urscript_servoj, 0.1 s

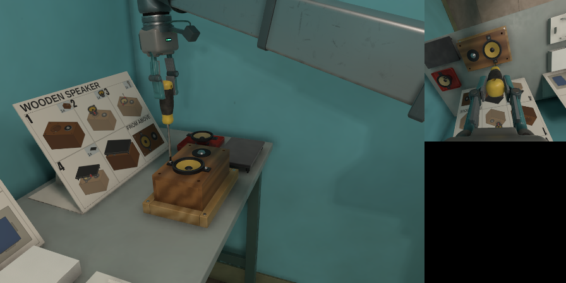R joints 24 103 198 198 -1 -107 169, 798 -329 290, -7 2 -100, 21 98 0, 32. Torso joints 620. Base. Camera 438 286 466, 34 -85 -40, -93 -37 -1
servoj([0.4110, 1.7902, 0.198, 0.198, -0.0111, -1.8668, 2.9420])
rq_move(170)
set_torso([0.620])
set_base([0.000, 0.000, 0.0000])

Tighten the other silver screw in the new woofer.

servoj([0.4092, 1.7933, 0.198, 0.198, -0.0138, -1.8690, 2.9082])
rq_move(252)
set_base([0.000, 0.000, -0.0001])
